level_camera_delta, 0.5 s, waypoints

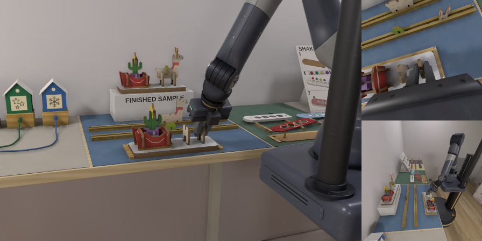R 69 325 997, -18 84 51, 94 0 33, 17. Base. Camera 371, 1 28 96, 100 -3 0

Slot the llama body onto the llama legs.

R499457506500497503500 B500500500
